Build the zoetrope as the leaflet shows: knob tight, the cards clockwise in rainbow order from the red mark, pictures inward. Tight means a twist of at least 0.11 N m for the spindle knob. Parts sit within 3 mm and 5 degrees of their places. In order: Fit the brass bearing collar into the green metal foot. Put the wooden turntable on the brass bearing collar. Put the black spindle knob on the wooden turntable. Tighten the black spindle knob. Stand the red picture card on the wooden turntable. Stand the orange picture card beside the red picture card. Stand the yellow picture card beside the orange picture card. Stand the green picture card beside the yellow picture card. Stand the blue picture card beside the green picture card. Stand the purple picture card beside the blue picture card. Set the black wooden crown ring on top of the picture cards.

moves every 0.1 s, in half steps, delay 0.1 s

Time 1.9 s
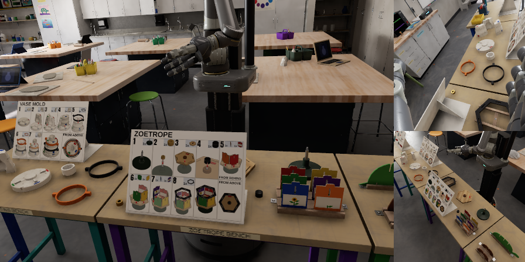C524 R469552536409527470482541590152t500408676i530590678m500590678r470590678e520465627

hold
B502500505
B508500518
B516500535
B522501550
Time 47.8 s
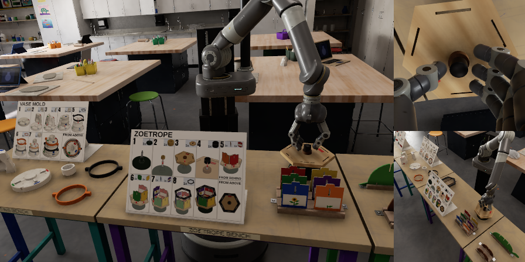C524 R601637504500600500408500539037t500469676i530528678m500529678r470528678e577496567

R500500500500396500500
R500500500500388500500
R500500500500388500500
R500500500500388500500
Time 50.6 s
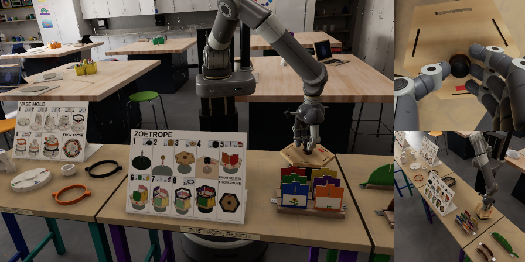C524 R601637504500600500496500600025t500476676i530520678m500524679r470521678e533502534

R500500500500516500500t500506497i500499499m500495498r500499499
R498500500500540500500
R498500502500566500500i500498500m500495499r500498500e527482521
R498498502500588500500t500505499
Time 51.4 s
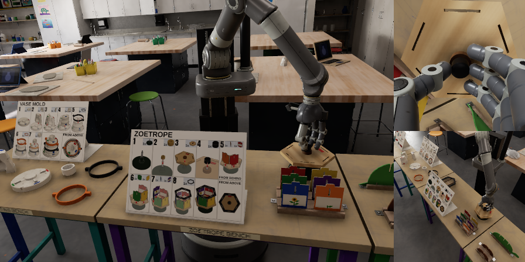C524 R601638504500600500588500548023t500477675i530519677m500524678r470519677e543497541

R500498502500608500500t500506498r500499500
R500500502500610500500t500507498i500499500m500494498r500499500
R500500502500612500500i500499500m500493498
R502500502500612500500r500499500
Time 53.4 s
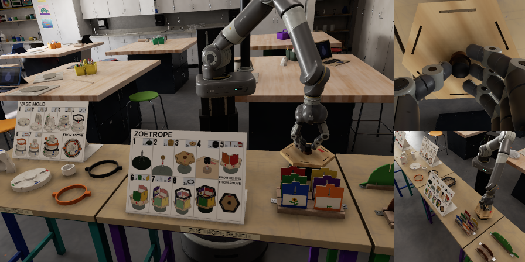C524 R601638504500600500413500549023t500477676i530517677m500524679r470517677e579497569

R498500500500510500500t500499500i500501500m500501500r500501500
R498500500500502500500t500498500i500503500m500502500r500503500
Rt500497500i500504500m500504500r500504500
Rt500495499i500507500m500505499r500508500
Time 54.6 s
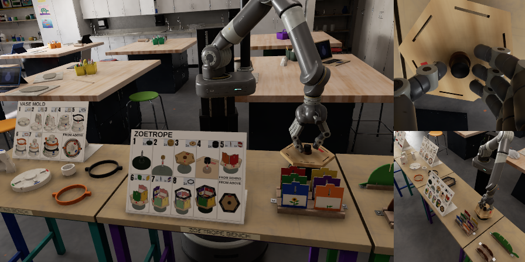C524 R601638504500600500400500492036t500469676i530529678m500529678r470529678e574495565

R498500500500386500500
R500500500500386500500
R500498502502388500500
R498498502502388500500
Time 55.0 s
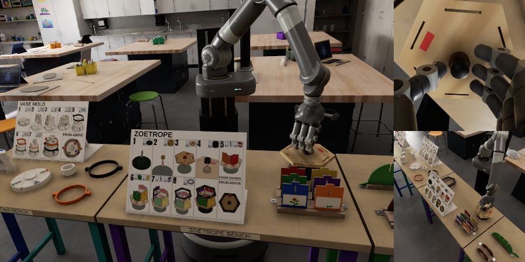C524 R601638504499600500443499418036t500469676i530529678m500529678r470529678e566494558

R498500500500386500500
R498500500500386500500
R498500500502388500500
R498500500502388500500
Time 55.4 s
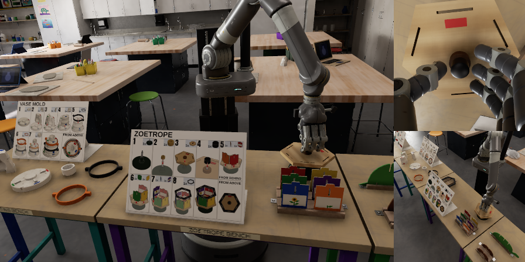C524 R601637504500600499517499402036t500469676i530529678m500529678r470529678e560493554

R498500500500388500500
R500500500500388500500
R500500500502388500500
R498500498502388500500
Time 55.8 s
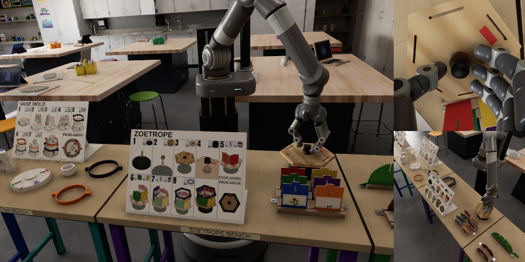C524 R601638504500600500592500461036t500469676i530529678m500529678r470529678e551495547

R498500498500388500500
R500500500500390500500
R502500500500392500500
R500500498500392500500
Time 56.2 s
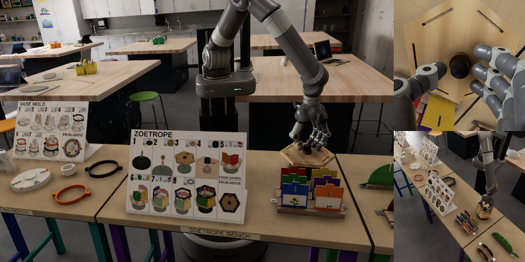C524 R601638504500600500594500534036t500469676i530529678m500529678r470529678e545496543

R500500500500392500500
R500500500500394500500
R500500500500398500500t500502500i500498500m500497500r500498500e469518475
R500500498500414500500t500504500i500495500m500494500r500495500
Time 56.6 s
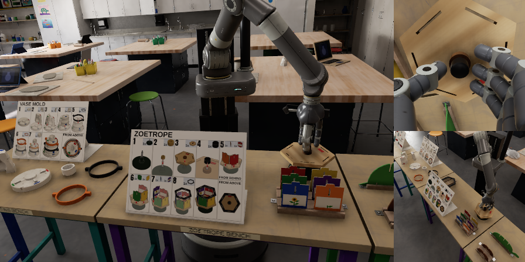C524 R601638504500600500528500596036t500470676i530529678m500528678r470529678e537500536

R500500498500436500500t500504500
R502500502500462500500t500504500i500495500m500494499r500495500
Rt500504500i500495500m500499499r500495500
R498500500500498500500t500504500i500495500r500495500
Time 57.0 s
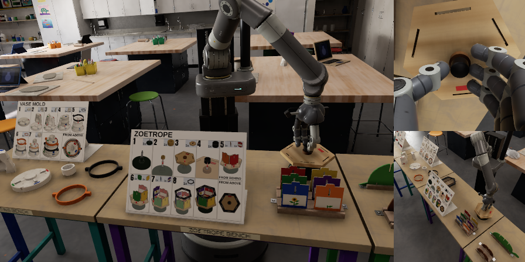C524 R601638504500600500497500600026t500474676i530522678m500524678r470522678e535502534

Rt500501500m500501500r500497500
R500500500500502500500t500501500i500501500m500497500r500501500
R500500500500522500500t500504498i500500499m500495499r500500499
R500500500500546500500t500506498i500499499r500499499
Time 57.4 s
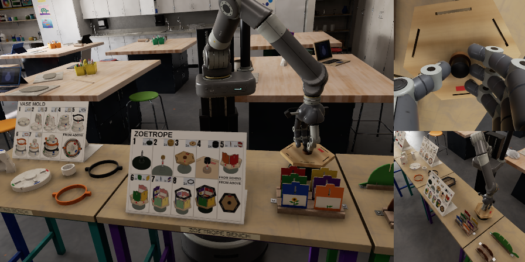C524 R601638504500600500499500600025t500475676i530520678m500524678r470520678e535502534

R498500500500572500500t500506498e529484521
R498500502500594500500i500498500m500494499r500498500
R500498502500606500500
R500500502500608500500t500506499
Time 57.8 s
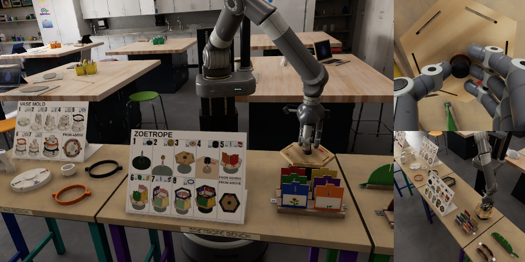C524 R601638504500600500565500576024t500477675i530518677m500524678r470518677e541498539

R500500502500608500500i500499500r500499500
R500500502500606500500t500506498m500493498
R500500502500608500500i500499500r500499500
R500500502500610500500t500507498i500499500r500499500
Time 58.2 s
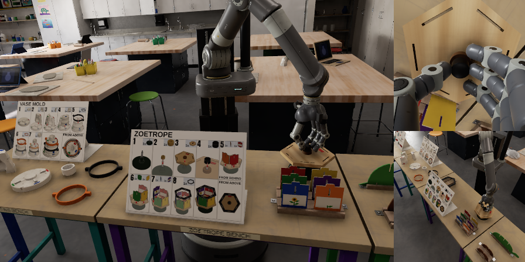C524 R601638504500600500600500501023t500477675i530517677m500524678r470517677e548495544

R500500502500612500500
R502500502500614500500
R502500500500614500500t500506498
R502500500500612500500
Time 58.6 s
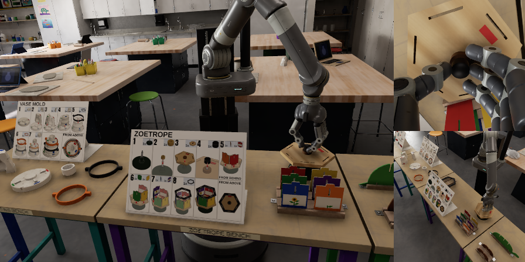C524 R601638504500600500565500424023t500477675i530517677m500524678r470517677e555494550

R502500500500612500500
R502500500498612500500
R502500500498612500500
R500500498500612500500
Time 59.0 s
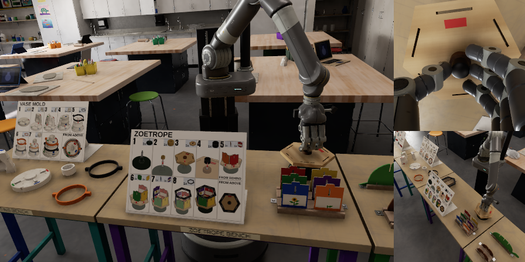C524 R601638504500600500483500402023t500477675i530517677m500524679r470517677e563493556

R500500498500612500500
R500500498500612500500
R500500498500612500500
R500500498500612500500
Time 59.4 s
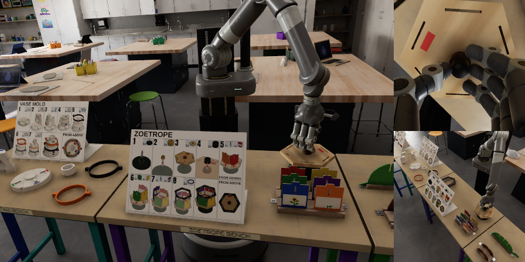C524 R601638504500600500413500451023t500477675i530517677m500524679r470517677e570494562

R498500498500612500500
R498500500500612502500
R498500500500600502500
R500500500498576500500
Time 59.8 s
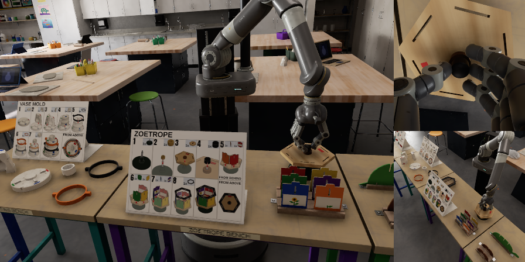C524 R601638504500600500403500524023t500477675i530517677m500524679r470517677e577496566

R498500500498548500500t500503499m500496499
R498500500500524500500t500499500m500499500
Rt500498500i500502500m500502500r500502500
Rt500497500i500503500m500503500r500503500
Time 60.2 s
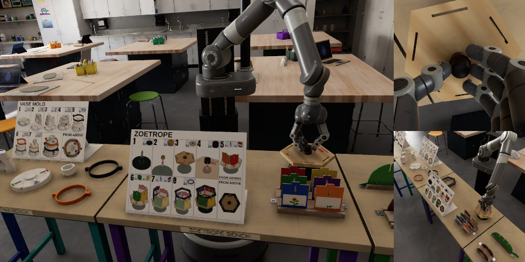C524 R601638504500600500416500554025t500476676i530517677m500524679r470517677e581498570

Rt500496500i500505500m500504500r500505500
Rt500494500i500509501m500505500r500509501
Ri500508501m500503500r500508501
Rt500497500i500506500r500506500
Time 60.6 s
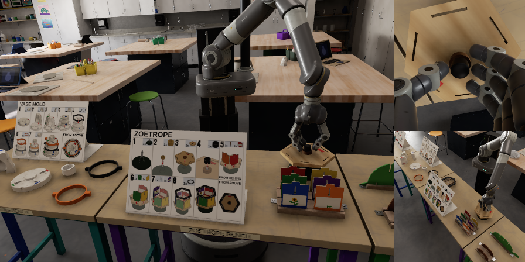C524 R601638504500600500415500553036t500470676i530525678m500529679r470525678e581498570

R500500500500490500500i500503500m500500499r500503500
R500500500500466500500i500502500r500502500
R500500500500438500500
R498498502500410500500
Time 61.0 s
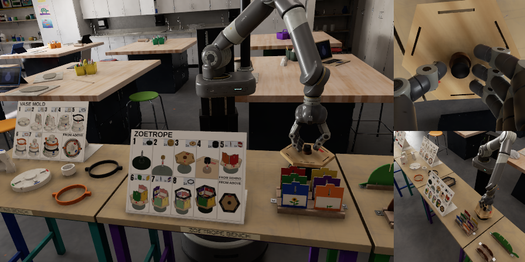C524 R601638504500600500404500529037t500469676i530528678m500529678r470528678e578497568

R498498502500392500500
R500500500500388500500
R500500500500388500500
R500500500500388500500
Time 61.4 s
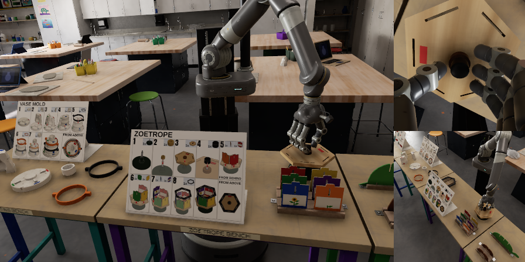C524 R601638504500600499410500456037t500469676i530528678m500529678r470528678e572495563

R498500502502386500500
R498500502502386500500
R498498500500388500500
R498498500500388500500
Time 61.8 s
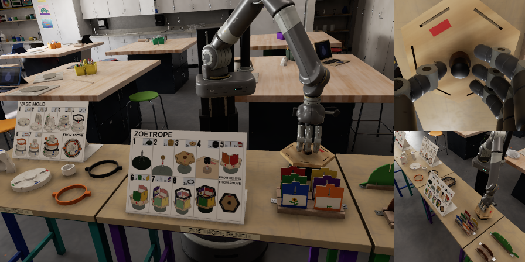C524 R601638504500600500488500401037t500469676i530528678m500529678r470529678e562493556

R500500500500388500500
R500502498500388500500
R498500500502386500500
R498500500502388500500
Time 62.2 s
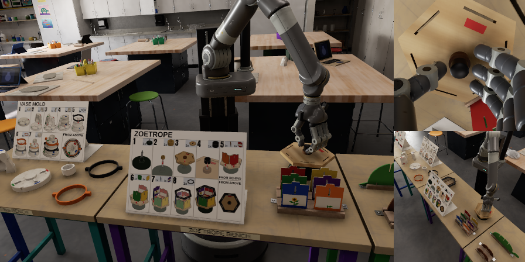C524 R601638504500600499561500421037t500469676i530528678m500529678r470529678e557494551

R498500498500388500500
R500500500500388500500
R500500500500388500500
R500500498500390500500
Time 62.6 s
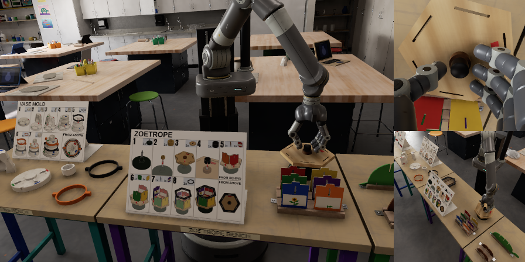C524 R601638504500600500600500508037t500469676i530528678m500529678r470529678e547496544

R500500498500392500500
R500500500500394500500
R500500500500394500500
R500500500500396500500
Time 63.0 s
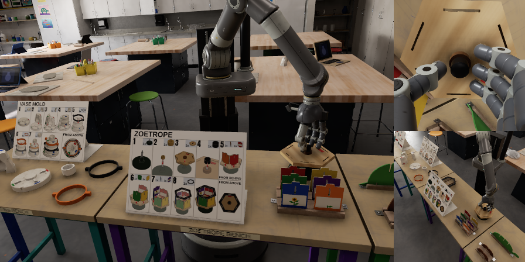C524 R601638504500600500561500579037t500469676i530528678m500529678r470529678e541498539

R500500500500400500500t500504500i500497500m500496500r500497500
R500500500500418500500t500505500i500496500m500490500r500491500e475516481
R500500500500438500500i500496500m500495500r500496500
R500500500500468500500t500505500i500496500m500495500r500496500
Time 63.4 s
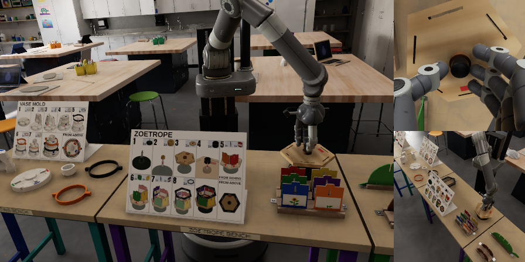C524 R601638504500600500506500600028t500473676i530526678m500524678r470524678e536501536

R500500500500492500500t500504500i500496500m500501500r500497500
Rt500504500i500496500
Rt500501500i500501500m500498500r500501500
R500500500500504500500t500503499i500501500m500496499r500500499
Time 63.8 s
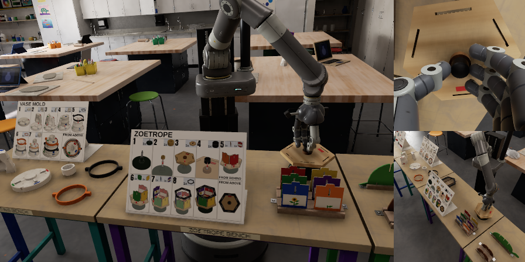C524 R601638504500600500497500600026t500476676i530521678m500525678r470520678e535502535

R500500500500524500500t500506497i500499499m500495498r500499499
R500500500500550500500t500507497r500498499
R500500502500578500500i500497500m500494499r500498500e535480525
R498498502500598500500i500498500r500498500
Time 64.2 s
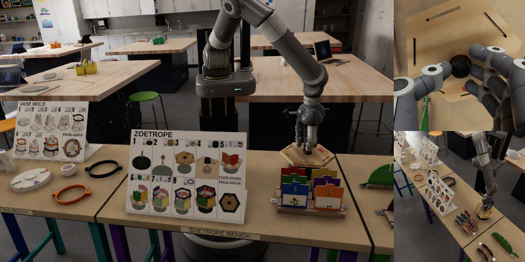C524 R601638504500600500525500597023t500477675i530521677m500524678r470520677e537501536

R500498502500606500500t500505499
R500500502500606500500
R500498502500608500500t500506498
R500500502500608500500i500499500r500499500
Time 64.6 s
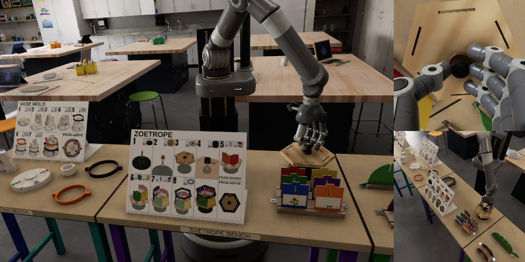C524 R601638504500600500592500539023t500477675i530520677m500524679r470518677e546496543

R500500502500608500500t500507498m500493498
R500500502500610500500
R502500502500614500500
R502500500500614500500
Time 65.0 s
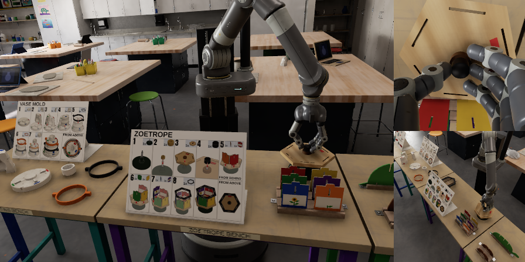C524 R601638504500600500594500465023t500477675i530519677m500524679r470518677e551495547

R502500500500612500500
R502500500500612500500
R502500500500612500500
R502500500500612500500
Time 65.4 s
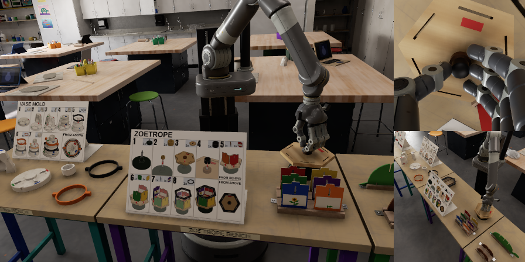C524 R601638504500600500522500402023t500477675i530519677m500524679r470518677e560493554

R500500498500612500500
R500500498500612500500
R500500498500612500500
R500500498500612502500
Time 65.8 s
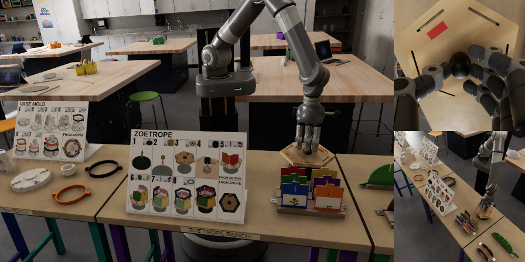C524 R601638504500600500439500421023t500477675i530519677m500524679r470518677e568494560

R500500498500614502500
R500500498498614500500
R500500500498612500500
R498500500500612500500
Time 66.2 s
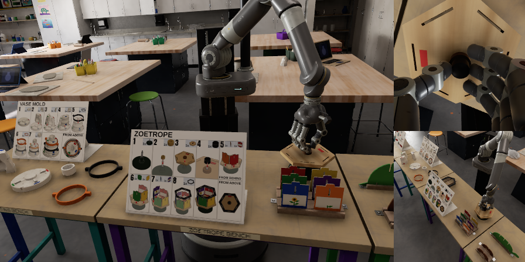C524 R601638504500600500401500487023t500477675i530519677m500524679r470518677e575495565

R498500498500594500500
R498500500500570500500t500506498
R498500500500542500500t500503499m500497499
R498500500500518500500t500499500m500501500
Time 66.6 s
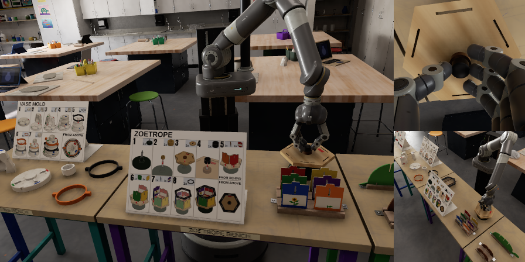C524 R601638504500600500414500551023t500477675i530519677m500524679r470518677e582499571

Rt500498500i500502500m500502500r500502500
Rt500497500i500504500m500503500r500504500
R500500500500500500500t500496500i500505500m500504500r500505500
Rt500494500i500507501m500504500r500508501
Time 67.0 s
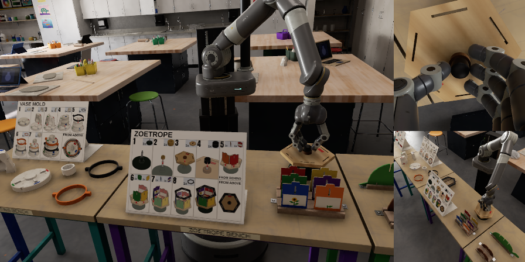C524 R601638504500600500415500553030t500474676i530522677m500527679r470521677e582499571

Ri500506501r500507501
R500500502500498500500m500501499
R500500502500480500500i500503500r500503500
R500500500500456500500r500502500
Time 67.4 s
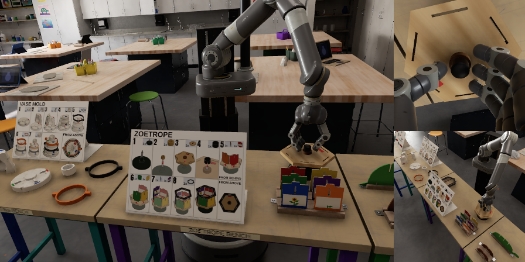C524 R601638504500600500412500548036t500469676i530528678m500529678r470527678e582498570

R498500498500426500500
R500500500500400500500
R500498502500390500500
R500498502500388500500
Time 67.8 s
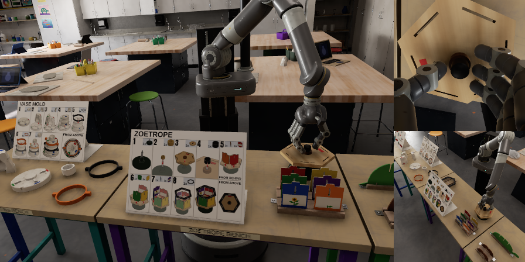C524 R601638504500600500402500479037t500469676i530529678m500529678r470529678e575496565

R498498500500386500500
R498500500500386500500
R498500502500388500500
R500500500502388500500
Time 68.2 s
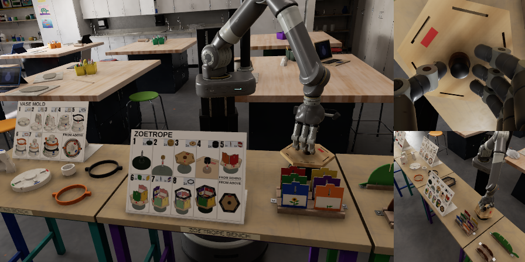C524 R601638504500600499455499411037t500469676i530529678m500529678r470529678e567494559

R500500500502388500500
R498500500500388500500
R498498500500388500500
R498498500500388500500
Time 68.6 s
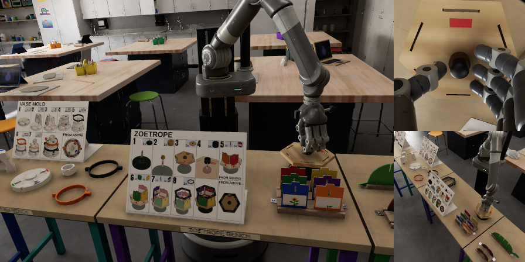C524 R601638504500600499540500408037t500469676i530529678m500529678r470529678e559493553

R498500498502388500500
R498502500502388500500
R500500500500386500500
R500500500500386500500
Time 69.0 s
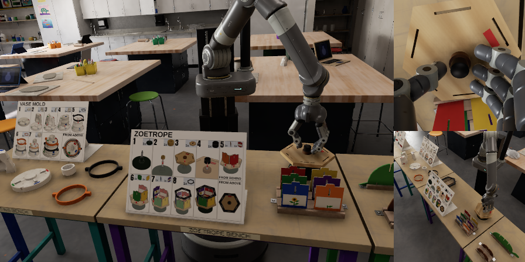C524 R601638504500600500596500473037t500469676i530529678m500529678r470529678e552495547

R500500500500390500500
R500500498500392500500
R500500498500392500500
R500500500500392500500
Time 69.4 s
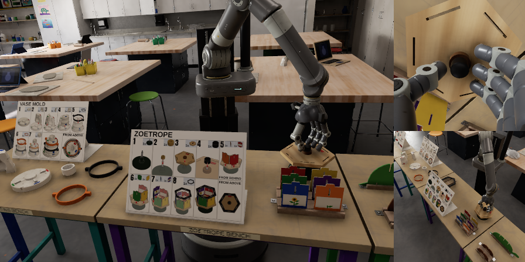C524 R601638504500600500583500555037t500469676i530529678m500529678r470529678e544497541

R500500500500394500500
R500500500500394500500
R500500500500404500500t500505500i500492500m500492500r500493500
R500500500500426502500i500490500m500490500r500491500
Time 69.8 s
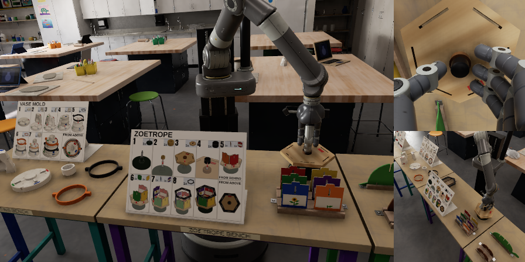C524 R601638504500600500519500598034t500470676i530527678m500528678r470527678e538500537

R502500500500452500500i500495500m500496500r500496500
R500500500500480500500t500504500i500496500m500501500r500496500
Rt500504500
Rt500499500i500501500m500499500r500501500
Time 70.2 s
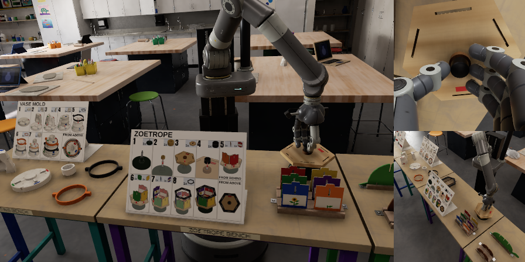C524 R601638504500600500497500600027t500475676i530521678m500525678r470521678e537501536

Rt500502499i500499499m500496499r500500499
R500500500500514500500t500507498i500497499m500494499r500497499
R500500500500536500500t500512496i500493498m500492498r500494499
R500500500500560500500t500514495i500493498m500491497r500493498
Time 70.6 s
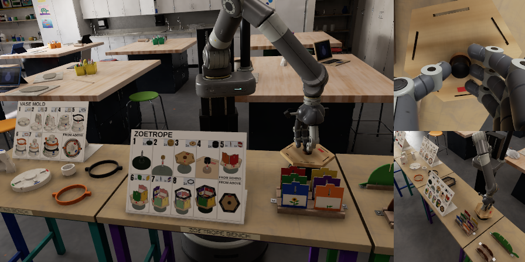C524 R601638504500600500510500600023t500478675i530517677m500524678r470518677e538500536

R498500502500586500500m500489497
R498500502500602500500i500497499m500488497r500497499
R500498502500608500500r500498500
R500498502500610500500
